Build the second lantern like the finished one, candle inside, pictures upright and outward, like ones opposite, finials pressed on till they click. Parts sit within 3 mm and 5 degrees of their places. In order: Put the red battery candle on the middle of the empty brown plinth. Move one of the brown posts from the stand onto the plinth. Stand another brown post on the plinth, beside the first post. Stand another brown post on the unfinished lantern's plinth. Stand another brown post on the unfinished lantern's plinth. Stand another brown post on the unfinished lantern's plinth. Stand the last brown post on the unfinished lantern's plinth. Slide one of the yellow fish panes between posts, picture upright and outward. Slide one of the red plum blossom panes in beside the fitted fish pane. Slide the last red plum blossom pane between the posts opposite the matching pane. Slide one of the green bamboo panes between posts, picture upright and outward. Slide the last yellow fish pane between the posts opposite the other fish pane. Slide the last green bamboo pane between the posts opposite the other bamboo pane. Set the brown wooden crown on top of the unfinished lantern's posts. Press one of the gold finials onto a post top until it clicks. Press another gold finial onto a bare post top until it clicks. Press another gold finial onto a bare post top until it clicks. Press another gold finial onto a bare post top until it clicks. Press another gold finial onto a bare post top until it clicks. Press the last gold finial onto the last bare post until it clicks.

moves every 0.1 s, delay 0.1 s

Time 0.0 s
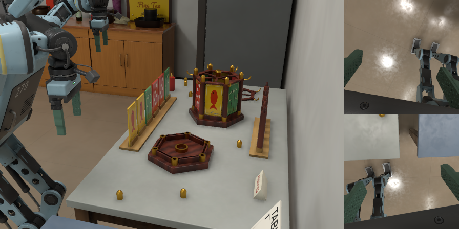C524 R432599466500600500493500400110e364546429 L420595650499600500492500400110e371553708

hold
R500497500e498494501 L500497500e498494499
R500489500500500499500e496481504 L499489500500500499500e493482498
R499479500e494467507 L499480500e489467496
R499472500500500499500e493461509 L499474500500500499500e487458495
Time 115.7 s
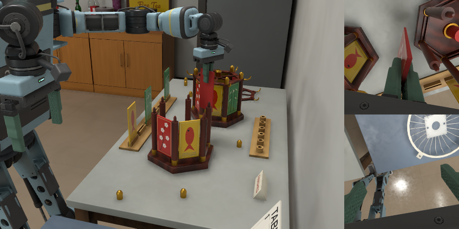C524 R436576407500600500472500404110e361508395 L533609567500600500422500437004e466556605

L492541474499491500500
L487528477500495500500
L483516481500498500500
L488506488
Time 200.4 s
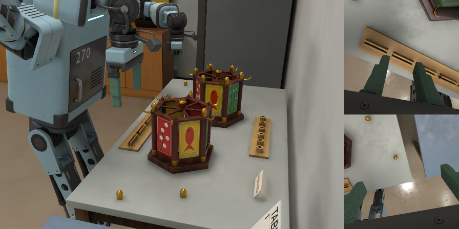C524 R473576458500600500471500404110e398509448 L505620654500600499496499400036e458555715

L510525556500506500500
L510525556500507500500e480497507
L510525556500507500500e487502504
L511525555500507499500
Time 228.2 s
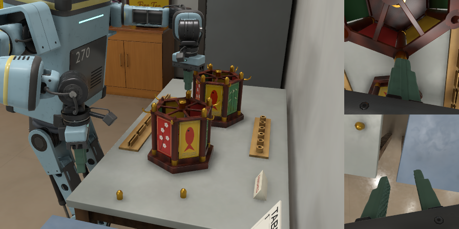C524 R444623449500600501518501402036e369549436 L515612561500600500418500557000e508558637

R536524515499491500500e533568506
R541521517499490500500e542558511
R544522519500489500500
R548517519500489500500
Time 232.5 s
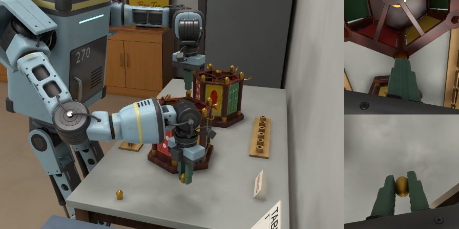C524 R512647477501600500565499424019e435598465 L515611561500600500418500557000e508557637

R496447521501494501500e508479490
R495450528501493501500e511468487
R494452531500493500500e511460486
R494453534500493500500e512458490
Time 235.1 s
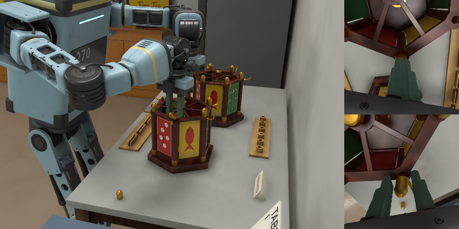C524 R503613513500600500583500444028e447571461 L515611561500600500418500557000e508558637

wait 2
R501490500
R501482500
R500485500
hold
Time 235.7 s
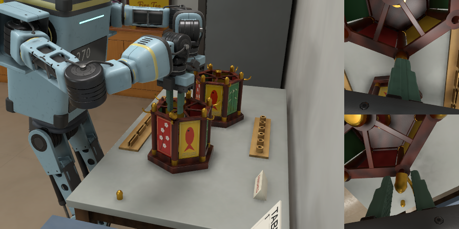C524 R503609513500600500583500444028e447569461 L515611561500600500418500557000e508558637

hold
hold
R500500500500500500472
hold
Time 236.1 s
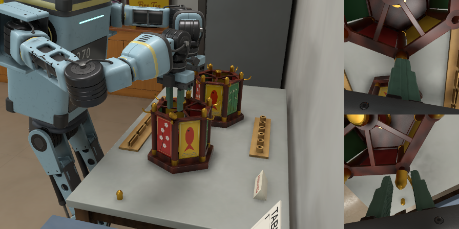C524 R503607513500600500583500444018e447568461 L515611561500600500418500557000e508558637

hold
hold
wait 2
R500504500
R500508500
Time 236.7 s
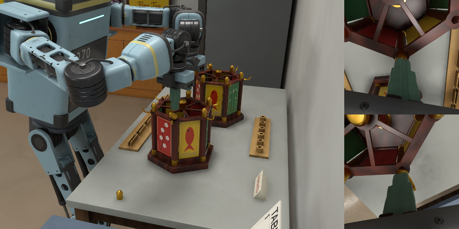C524 R503607513500600500583500444000e447568461 L515611561500600500418500557000e508558637

R500511500
R500511500
R500514500
R500516500500500501500
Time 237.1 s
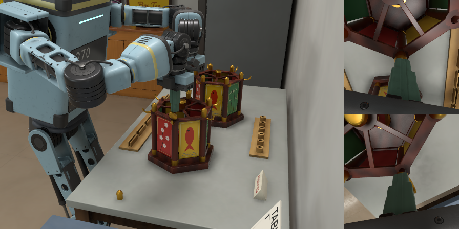C524 R503609513501600500583499444000e447569461 L515611561500600500418500557000e508558637

hold
R500515499
R500507500
R500499500
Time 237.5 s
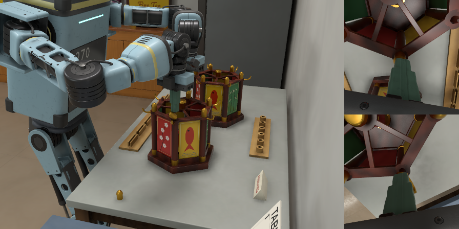C524 R503609513501600500583499444000e447569462 L514611561500600500418500557000e508558637

R500498500
R500497500
R500498500
hold
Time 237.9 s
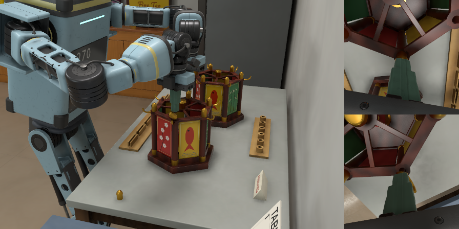C524 R503609513500600500583500444000e448569461 L515611561500600500418500557000e509558637

hold
hold
hold
R500501500
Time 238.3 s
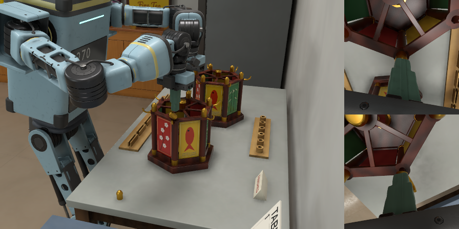C524 R503608513500600500583500444000e447569461 L515611561500600500418500557000e508558637

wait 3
R500502500
R500505500
R500511500
R500516500
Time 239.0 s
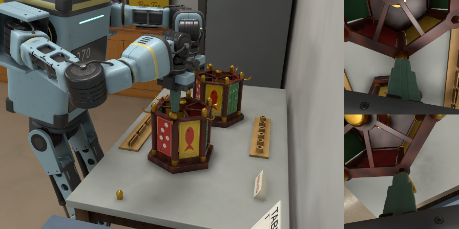C524 R503609513501600500583500444000e447569461 L515611561500600500418500557000e508558637

R500520499
R500523499
R499524499
R499522499
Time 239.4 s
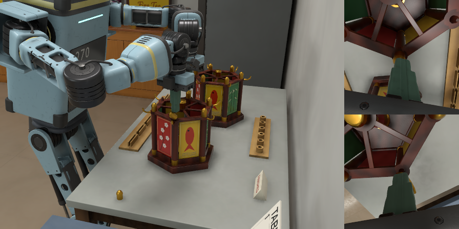C524 R503609513501600500583499444000e447570462 L514611561500600500418500557000e508558637

R500511499
R500501500
R500498500
hold
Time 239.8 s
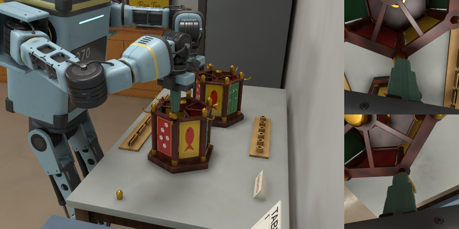C524 R503609513499600500583500444000e448570462 L515612561499600500418499557000e509558637

hold
hold
hold
hold
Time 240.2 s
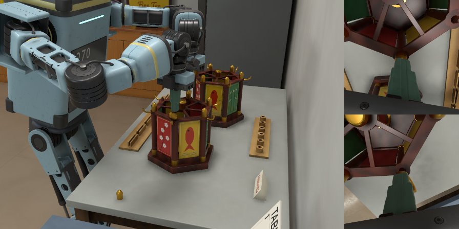C524 R503609513500600500583500444000e447570461 L515611561500600500418500557000e508558637

R500502500
R500505500
R500512500
R500518500
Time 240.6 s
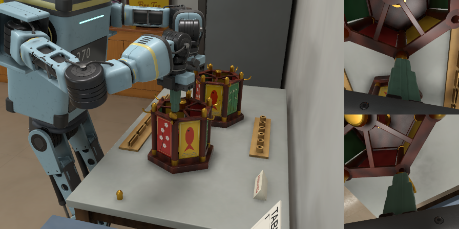C524 R503609513501600500583499444000e447570461 L515611561500600500418500557000e508557637

R499523500e498507500
R499526499
R499527499
R499524499
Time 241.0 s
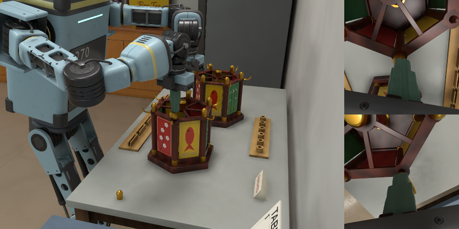C524 R503609513502600500583498444000e447569462 L514611561500600500418500557000e508557637

R499513500
R500501500
R500498500
hold
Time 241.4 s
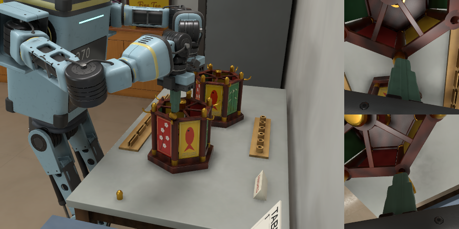C524 R503609513499600500583500444000e448569462 L515612561500600500418499557000e509558637

hold
hold
hold
R501501500
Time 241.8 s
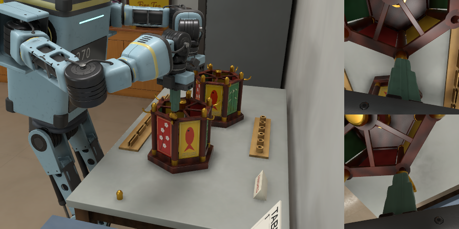C524 R503608513500600500583500444000e447569461 L515611561500600500418500557000e508558637

R501497500500500500533
R500490500e502491500
R499490499503501498500e495491493
R497497497509503493500e482501483 L500501500
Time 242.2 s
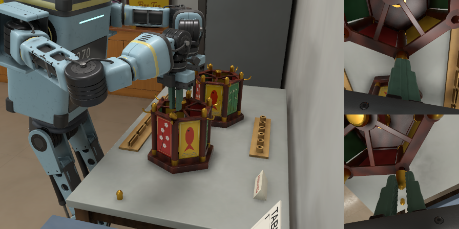C524 R503606513500600500583500444021e448567461 L515611561500600500418500557000e508557637

R496503496513504489500
R495504495514504488500
R495503495514503488500
R495503495514503488500
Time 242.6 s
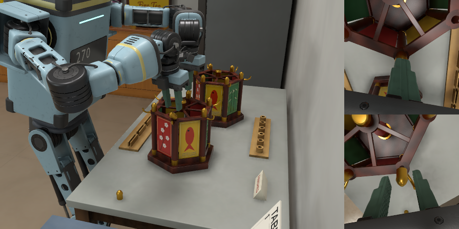C524 R502606512514598516579498439033e438570453 L515611561500600500418500557000e508558637

R496503496514504488500
R496503495514504488500
R495502495514503488500
R495501494514503488500
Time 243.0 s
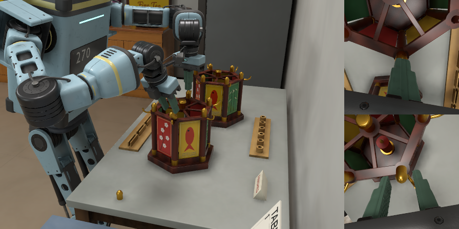C524 R500607510533588535576498435033e422575445 L515611561500600500418500557000e508558637

R495501494514504488500
R495501494514504488500
R496501496511503491500
hold
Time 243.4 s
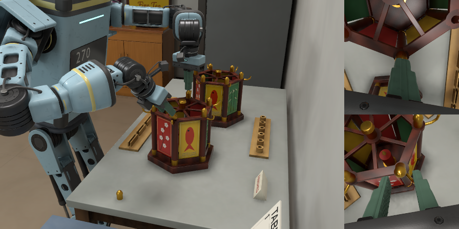C524 R497607507549571550572499430033e405578440 L515611561500600500418500557000e508558637

R500500500502500499500
hold
hold
R505507506
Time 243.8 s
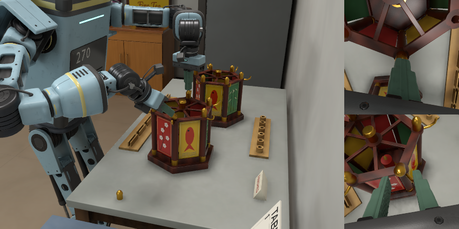C524 R497607507552567553571500430033e402578439 L515611561500600500418500557000e508558637

R509512512
R510513513
R509511509
R506509507
